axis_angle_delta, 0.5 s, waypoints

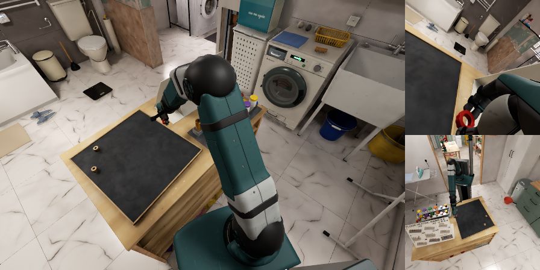R 651 133 117, 0 0 -100, 98 19 0, 23, tips 15 27 124, 24 66 125, 7 64 125. Base. Head -18 52. Camera 12 150 778, 59 -19 -79, -31 -95 0

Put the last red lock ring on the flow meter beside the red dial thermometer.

position: 1.5 -19.5 1.9; rotation: -0.01 0.01 -1.00 18.3; gripper: 0.9; thumb: 0.1 1.4 -0.4; index: -0.1 -0.8 -0.2; middle: -0.1 -0.7 -0.3
base: 0.0 0.0 0.0
